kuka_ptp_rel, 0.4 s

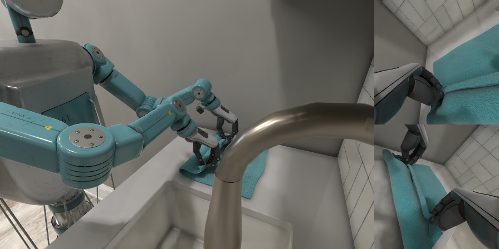R joints 77 2 -87 80 36 -76 72, 528 74 40, 0 0 -100, 99 17 0, 4, tips 15 37 124, 19 54 125, 4 57 125. L joints 39 18 -14 91 15 -85 17, 591 263 40, 0 0 -100, -100 -7 0, 2, tips 17 -41 123, 21 -58 125, 4 -58 125. Torso joints 357. Base. Camera 583 -501 460, -18 88 -43, 98 19 -1

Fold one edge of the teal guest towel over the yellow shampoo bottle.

R: PTP_REL {A1 2.52, A2 0.46, A3 1.52, A4 -3.58, A5 1.61, A6 2.02, A7 -3.91}
R: GRIP(30.3)
R: SET_thumb({thumb_x -0.8, thumb_y -13.4, thumb_z 2.3})
R: SET_index({index_x -0.2, index_y 11.1, index_z 0.2})
R: SET_middle({middle_x 0.0, middle_y 7.3, middle_z 0.5})
L: PTP_REL {A1 5.68, A2 -2.00, A3 -1.36, A4 -5.67, A5 -0.98, A6 1.77, A7 -0.69}
L: GRIP(30.8)
L: SET_thumb({thumb_x -1.1, thumb_y 13.1, thumb_z 1.9})
L: SET_index({index_x 0.1, index_y -8.8, index_z 0.9})
L: SET_middle({middle_x -0.2, middle_y -7.6, middle_z 0.8})
